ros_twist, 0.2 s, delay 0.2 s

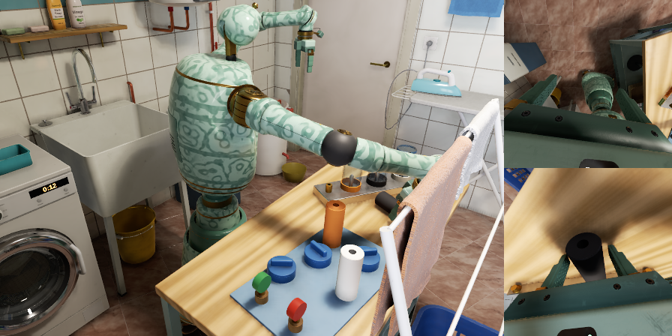R 482 -511 877, -5 39 -92, -99 -12 0, 72. L 484 246 1168, 0 0 -100, 0 -100 0, 110. Base. Camera -250 -1245 1539, 27 84 -47, 95 -31 -1

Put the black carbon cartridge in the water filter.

right_twist: {linear: {x: 0.001, y: 0.002, z: 0.036}, angular: {x: 0.00, y: 0.00, z: 0.00}}
right_gripper: {position: 0.041}
left_twist: {linear: {x: 0.000, y: 0.000, z: 0.000}, angular: {x: 0.00, y: 0.00, z: 0.00}}
left_gripper: {position: 0.110}
cmd_vel: {linear: {x: 0.000, y: 0.000}, angular: {z: 0.00}}
